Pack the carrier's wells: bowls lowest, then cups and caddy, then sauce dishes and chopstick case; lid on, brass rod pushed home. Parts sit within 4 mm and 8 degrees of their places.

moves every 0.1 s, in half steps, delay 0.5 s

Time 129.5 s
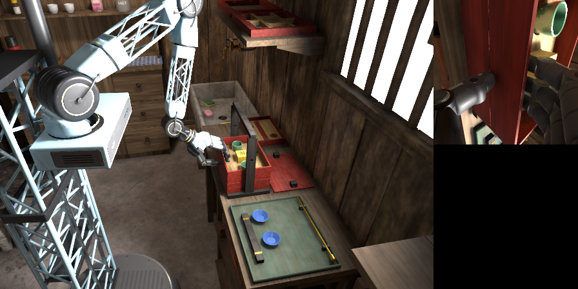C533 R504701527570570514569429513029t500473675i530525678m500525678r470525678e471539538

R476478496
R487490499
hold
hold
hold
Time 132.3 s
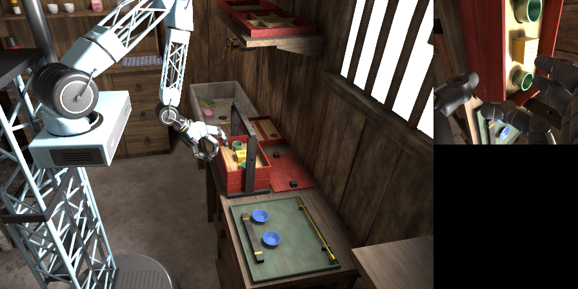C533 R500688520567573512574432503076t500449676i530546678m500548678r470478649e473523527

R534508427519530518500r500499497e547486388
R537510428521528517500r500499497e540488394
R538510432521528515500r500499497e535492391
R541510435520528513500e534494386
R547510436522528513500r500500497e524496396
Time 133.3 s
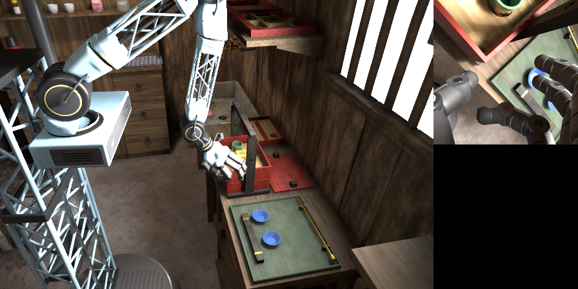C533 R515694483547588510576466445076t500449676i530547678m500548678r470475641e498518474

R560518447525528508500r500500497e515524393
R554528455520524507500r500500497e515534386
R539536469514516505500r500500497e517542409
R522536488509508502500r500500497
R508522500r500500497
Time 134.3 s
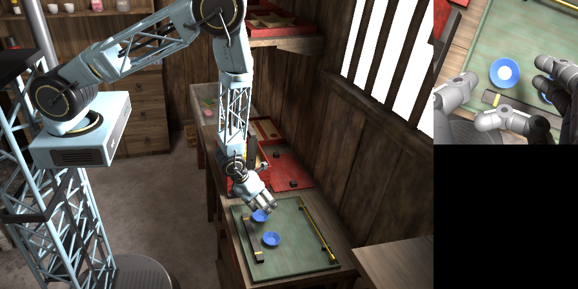C533 R540704461541588523548501412076t500449676i530547678m500548678r470475632e505528434

R501506502
R505528503
R508550506
R510564506498502501500
R509560504
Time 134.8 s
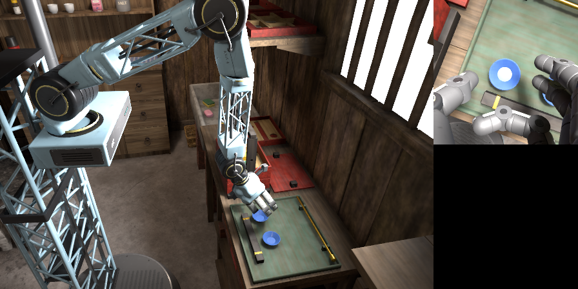C533 R540705461541588523548501412076t500449676i530547678m500548678r470475627e505528434

R505548503
R504532501
R502516499
hold
hold
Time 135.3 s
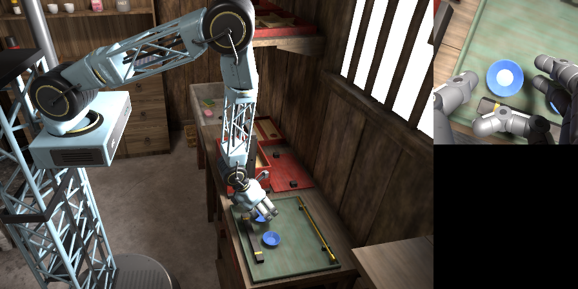C533 R542716462541588522547500412076t500449676i530547678m500548678r470475626e510539436

hold
Rt500504500m500496500
R500500500t500510500m500492500
hold
Rm500493499
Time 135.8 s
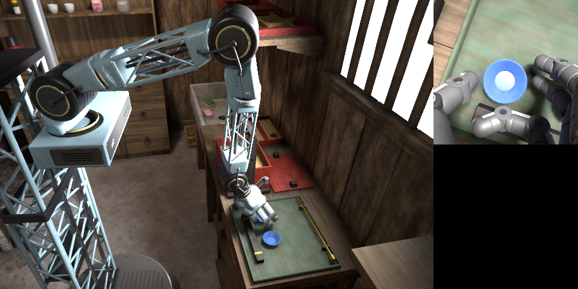C533 R542721462541588522547500412076t500449676i530547678m500548678r470475626e512544437

Rm500496499
Rt500503499m500496500
Rt500504498m500495500
Rt500506498
Rt500506498m500494500
Rt500507499m500493500
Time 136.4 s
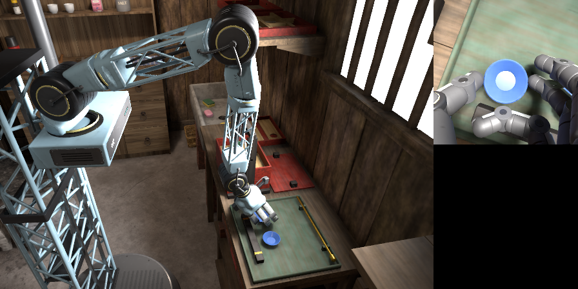C533 R542721462541588522547500412060t500457676i530547678m500541678r470475626e512544437

Rm500492499
hold
hold
hold
hold
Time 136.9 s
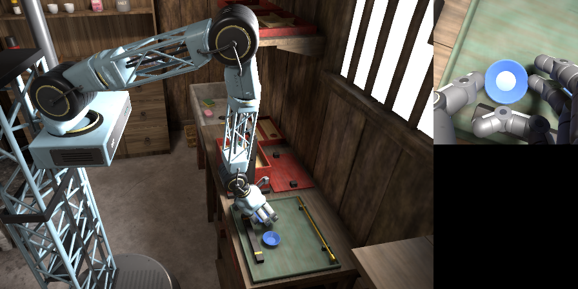C533 R542721462541588522547500412059t500459675i530547678m500541679r470475626e512544437

R502500499
hold
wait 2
R501476502
R499450502e481450505
R498420501e468426498
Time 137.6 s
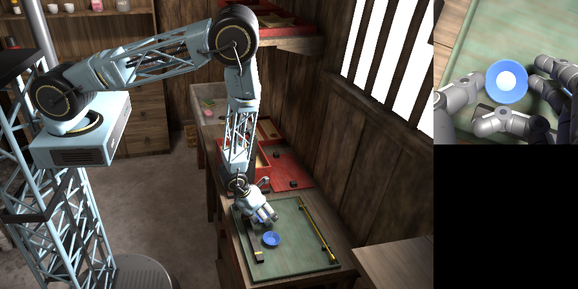C533 R542721462541588522547500412058t500460675i530547678m500541679r470475626e512544437

R492408500e459412494
R473402501e451404496
R448406506502498499500e448408499
R425412507e447414504
R416422510
R414432525
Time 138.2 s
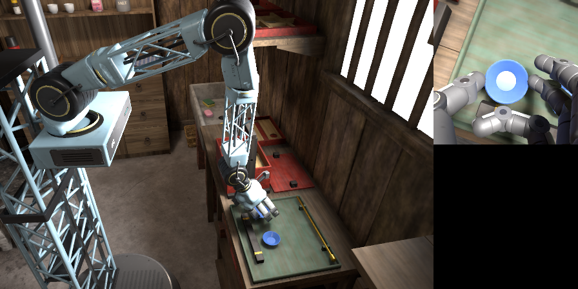C533 R542710462542588522547500412058t500460675i530547678m500541679r470475626e506530437

R417440547
R428452571
R438464587
R452476600e477476599
R460484606e477484608
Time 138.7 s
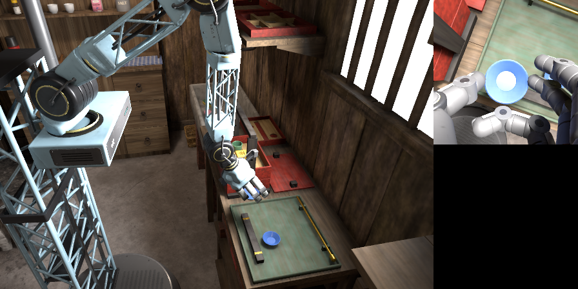C533 R527687463542588523548500412058t500460675i530547678m500541679r470475626e494509440

R465490611
R470494612
R474498614
R476500614
R475500616e463500601
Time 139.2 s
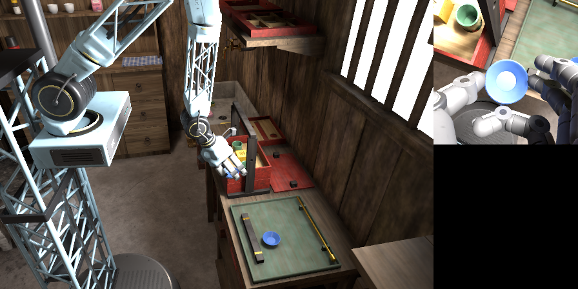C533 R511677483542588523548500412058t500460675i530547678m500541679r470475626e486501461

R477498616e458500598
R477498616e452500593
R476500614e451502588
R476500612e448504584
R476498614e445504581
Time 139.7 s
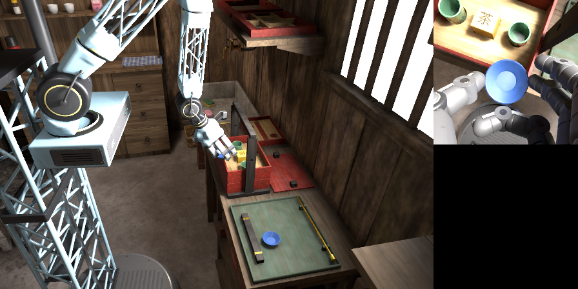C533 R503677511542588523548500412058t500460675i530547678m500541679r470475626e479500486

R478498613e442506579
R480500613e439508576
R487500613e439512574
R493502614e439516574
R504506615e441522574
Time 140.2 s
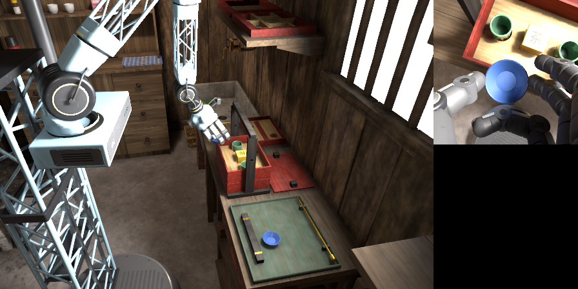C533 R498677540541588523548500412058t500460675i530547678m500541679r470475626e467501509

R511510613e443532573
R525512611e444538571
R534514607e443546573
R548518601e444556577
R555522597e439568580
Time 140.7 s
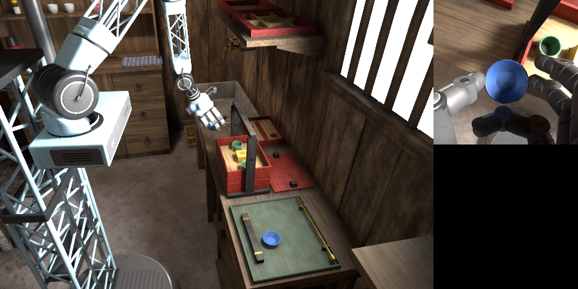C533 R494677569541588523548500412058t500460675i530547678m500541679r470475626e452505528

R567524590
R574526584
R583526577
R585528573
R591530569
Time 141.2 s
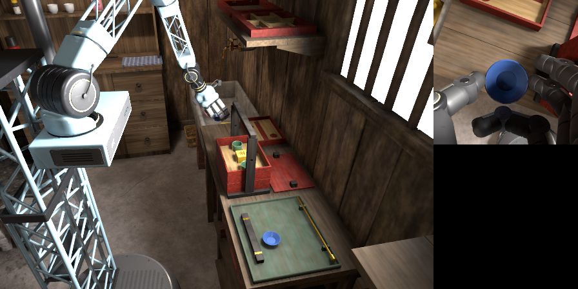C533 R502681596541588522548500412058t500460675i530547678m500541679r470475626e436517548

R592530567
R592532565
R590534565
R584548558
R571562549
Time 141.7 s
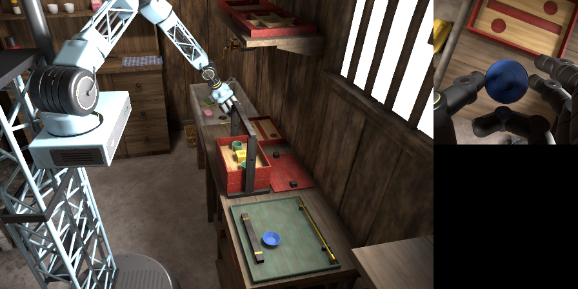C533 R521688617541589522548500412058t500460675i530547678m500541679r470475626e424545566

R546580527
R523584508502500499500
R509574496
R506556492
R505532495
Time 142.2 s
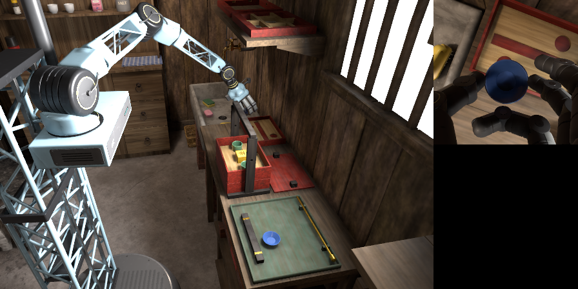C533 R542698635541589522548500412058t500460675i530547678m500541679r470475626e432575570

R501512496
hold
hold
hold
hold
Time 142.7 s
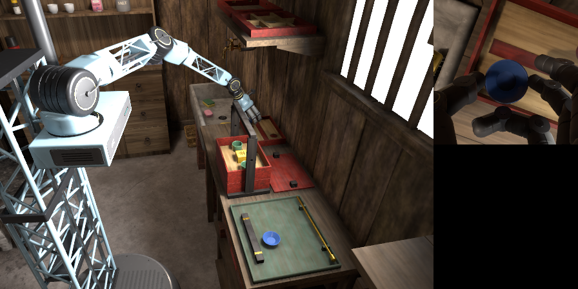C533 R546715637541589522548500412058t500460675i530547678m500541679r470475626e438589568

R499508498
R497516497498502499500
R497522497
R498518501
R501510498
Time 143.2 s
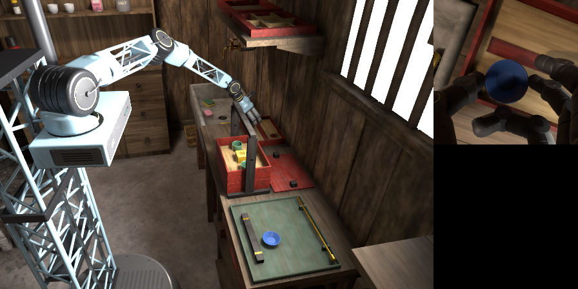C533 R546716637541588523548500412058t500460675i530547678m500541679r470475626e438589568

hold
hold
R500500500
hold
Rt500490500m500507500
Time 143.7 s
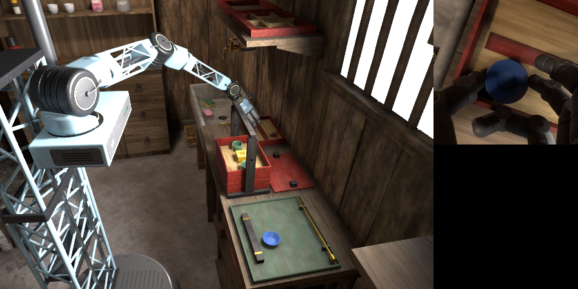C533 R546720637541588521548499412058t500460675i530547678m500541679r470475626e438593568

Rt500489500
Rt500488500m500508500
Rt500495500m500503500
Rt500501500m500499500
hold
Rt500504500
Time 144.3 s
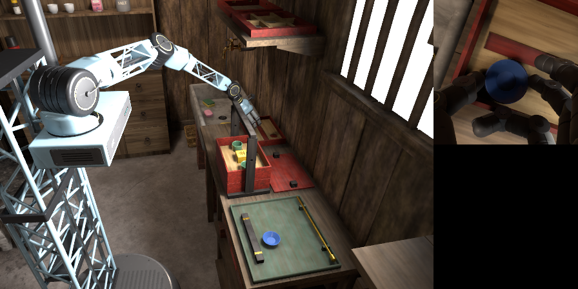C533 R546720637542588522548499412067t500455675i530547678m500545679r470475626e438593568

Rm500499499
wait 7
R495476497
R493452496
R491440496
R492454494e481464507
R497474497e485482504
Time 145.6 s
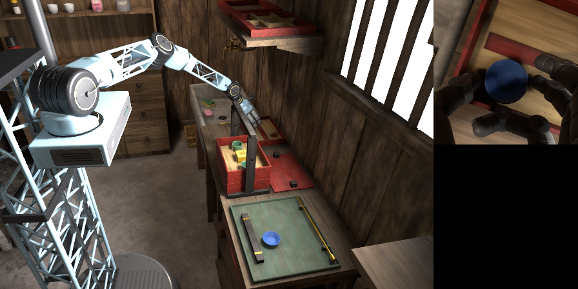C533 R546720637542588522548499412069t500453675i530547678m500546678r470475626e438593568

Re496494501
Rm500501500
hold
hold
Rt500496500i500494500m500502500
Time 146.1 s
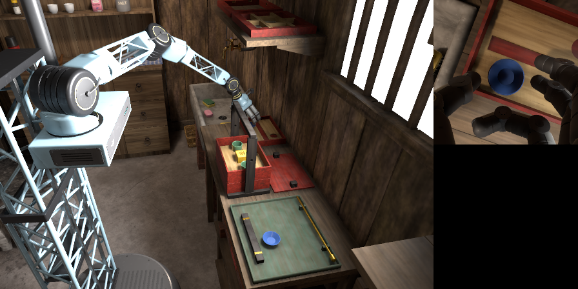C533 R544710636542588522548499412069t500453675i530547678m500546678r470475626e434583570

hold
Ri500494500
Ri500494500
Ri500494500
Ri500494500
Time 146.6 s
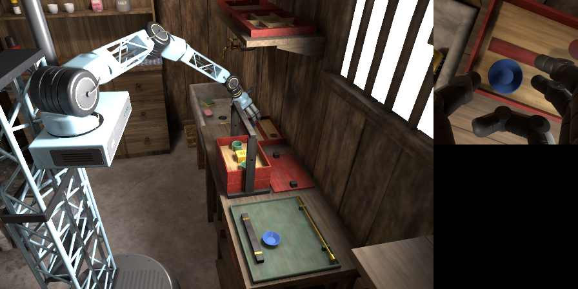C533 R544709636542588522548499412070t500453675i530546678m500547678r470475626e434583570

Ri500494500
Ri500494500
hold
hold
R482490480500502500500
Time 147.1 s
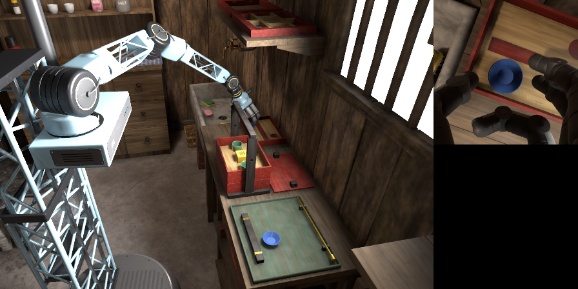C533 R544709636542588522548499412075t500450675i530537678m500548678r470475626e434583570

R462480458500504500500
R439466435502506499500
R430462421501508498500
R424460415499510498500
R422462415498510501500
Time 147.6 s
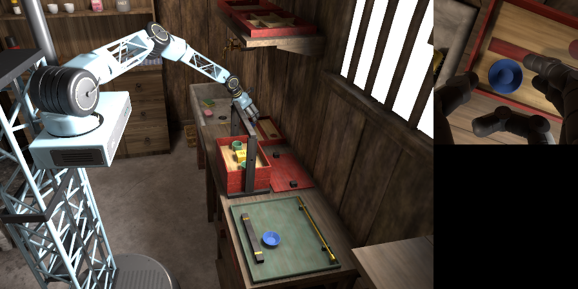C533 R543709635542588521547499412075t500450675i530531678m500548678r470475626e434582570

R424460415498510501500
R425462412500510500500
R425462412500510500500
R426462410500510500500
R431466404498510501500
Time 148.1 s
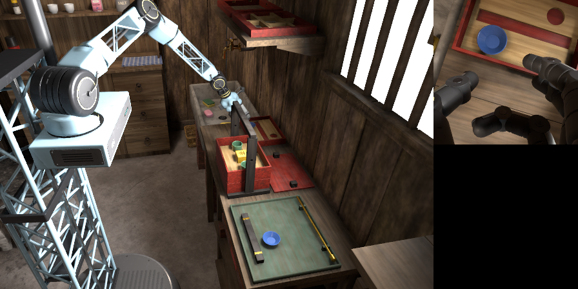C533 R526700617545587520541499409075t500450675i530531678m500548678r470475626e426554568

R438468400498510501500
R448470396498510501500
R457472391500510500500
R467478385500512500500
R477482382500512500500
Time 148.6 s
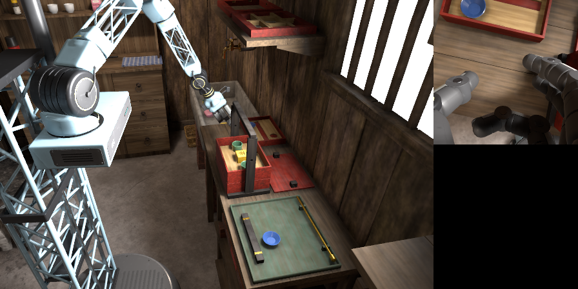C533 R507690595547587517534499406075t500450675i530531678m500548678r470475626e432526554

R485484382500510500500e542466449
R493488380500510500500
R503492379500510500500
R512496381500510500500
R520498381499510498500
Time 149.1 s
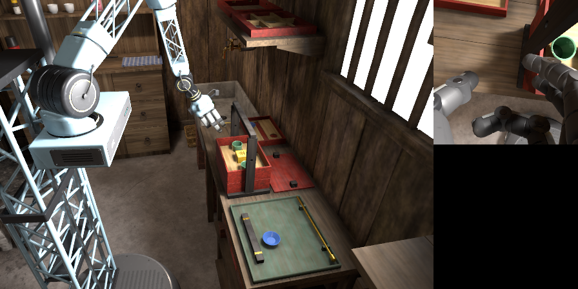C533 R497683568549586513526499403075t500450675i530531678m500548678r470475626e443511539

R523500382499510498500e559498449
R523502382499510498500e558500447
R525500382499510498500e559502441
R525502382499510498500e562504436
R527502383500510500500e561506434
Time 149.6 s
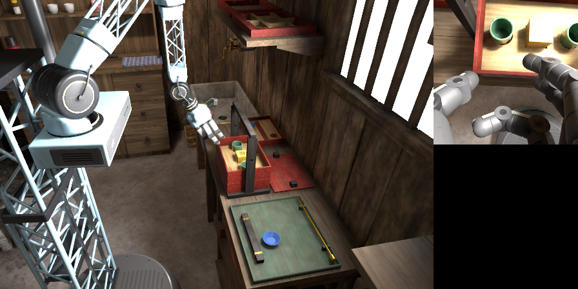C533 R498681538551586509518500402075t500450675i530531678m500548678r470475626e457506525

R527504383500508500500e560508430
R531506384499508498500e561512426
R534508386499510498500e560516422
R541510388501510498500e558516421
R546514391501510498500
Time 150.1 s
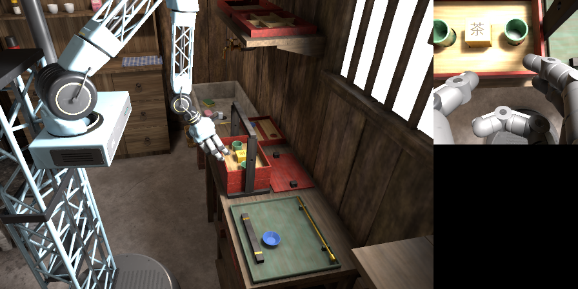C533 R504682508553585505510500400075t500450675i530531678m500548678r470475626e473507510

R548520394499510498500
R555522396499510498500
R558526400499508498500e545528422
R564530405499508498500e541532427
R569534409499510498500e538534432
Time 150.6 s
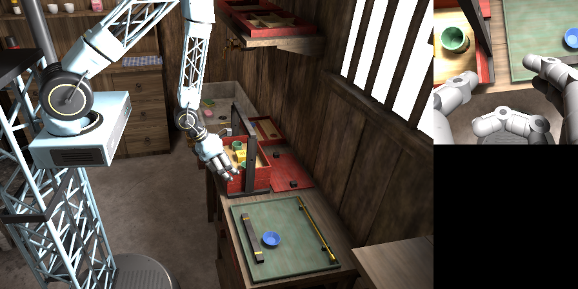C533 R513684480554584501502500400075t500450675i530531678m500548678r470475626e487511490

R572536413499510498500e536536433
R572536413499508498500e534538435
R567540418499508498500e532542440
R558544431502508499500e530546449
R542546456e527548468
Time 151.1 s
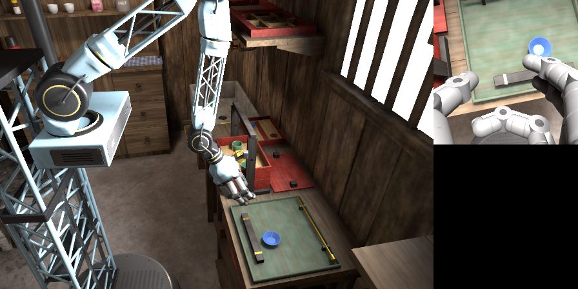C533 R528691455555583497494500400075t500450675i530531678m500548678r470475626e499518470

R525542477500502500500e523544486
R510526491e514530496
Re505512503
R500500500
hold
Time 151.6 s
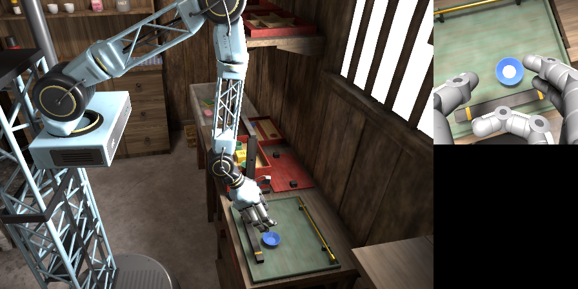C533 R544702437555583494487501401075t500450675i530531678m500548678r470475626e506529456

hold
hold
R504522499499500498500
R508548500
R513564501
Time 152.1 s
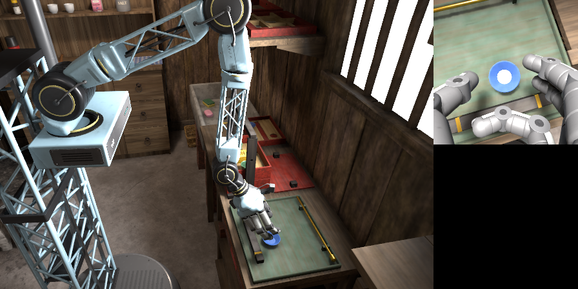C533 R546705436555583493487501401075t500450675i530531678m500548678r470475626e508533456

R513560501
R510548497
R506536500
R504520501
R500508500
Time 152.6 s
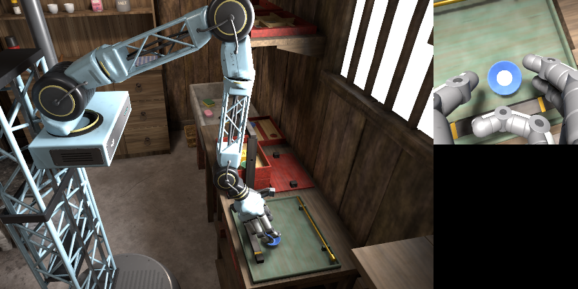C533 R547713435556583493487500401075t500450675i530531678m500548678r470475626e512541456

hold
hold
hold
Rt500510500m500493500
hold
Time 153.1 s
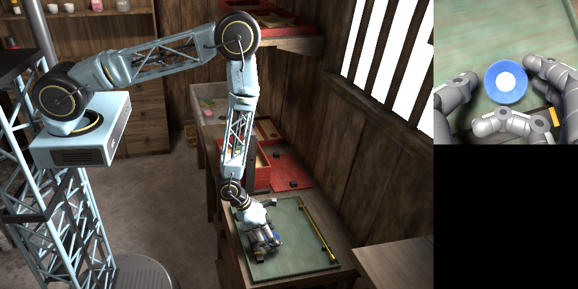C533 R549721435556582493487500401075t500450675i530531678m500548678r470475626e514549455

hold
Rm500495500
hold
Rm500496500
Rt500502501m500494500
Rt500503501
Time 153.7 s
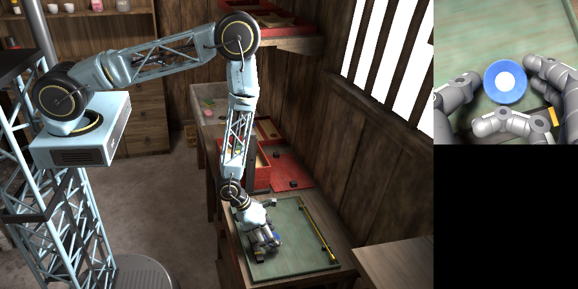C533 R549721435556583493487500401063t500457675i530531678m500543678r470475626e514549455

Rt500504501m500494500
Rt500505500
Rt500506499m500493499
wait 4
R502502499
hold
hold
